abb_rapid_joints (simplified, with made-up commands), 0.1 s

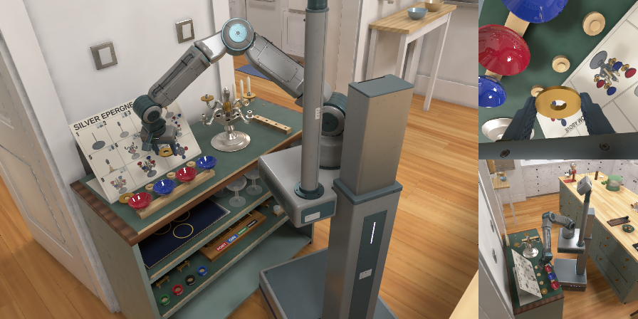R joints -47 48 42 88 -55 71 133, 301 513 145, 34 -16 -93, 44 90 1, 53. Torso joints 549. Base. Camera -857 610 839, 79 -25 -55, -34 -94 -7
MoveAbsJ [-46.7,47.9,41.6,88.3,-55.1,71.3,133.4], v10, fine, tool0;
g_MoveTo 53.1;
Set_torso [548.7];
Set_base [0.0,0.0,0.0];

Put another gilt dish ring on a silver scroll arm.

MoveAbsJ [-41.6,41.5,43.5,92.4,-49.2,74.8,139.3], v400, fine, tool0;
g_MoveTo 43.1;
